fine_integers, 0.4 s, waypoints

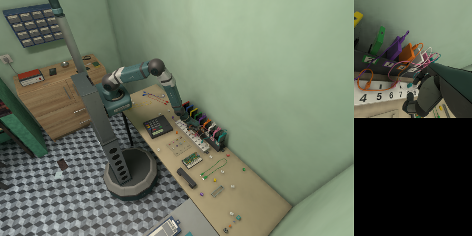R 473 -384 136, -5 -6 -100, 79 -62 -1, 14, tips 17 26 106, 17 68 108, 6 44 74. Base. Camera -174 -1052 1249, 41 55 -73, 82 -58 1
47287,-38392,13598,27990,13597,-1098,1430,1725,2645,10646,1726,6778,10815,631,4372,7426,0,0,0

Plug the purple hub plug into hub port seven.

49934,-42724,8418,27695,13756,-1452,1451,1727,2638,10647,1722,6779,10809,631,4375,7439,-2,0,-3
